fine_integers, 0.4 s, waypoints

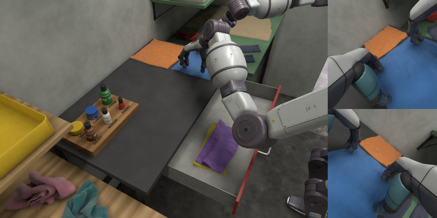R 763 -247 889, 0 0 -100, 99 14 0, 76, tips 21 10 153, 30 106 155, 6 106 154. L 771 -57 891, 0 0 -100, -99 15 0, 76, tips 21 -10 153, 30 -106 155, 6 -106 155. Base. Camera 352 871 1560, 41 -61 -68, -86 -50 -7
76329,-24728,88888,-20554,-23718,-18,7573,2149,973,15301,3021,10577,15469,583,10595,15438,77112,-5746,89104,20520,-23775,-82,7575,2101,-987,15314,2972,-10613,15467,596,-10591,15457,0,0,0

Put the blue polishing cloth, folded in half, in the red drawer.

76610,-24617,86827,-20460,-23813,-33,7572,2158,947,15299,3018,10599,15469,586,10616,15441,77090,-5907,87082,20605,-23656,67,7615,2110,-962,15312,2967,-10602,15466,600,-10610,15460,-2,-1,0
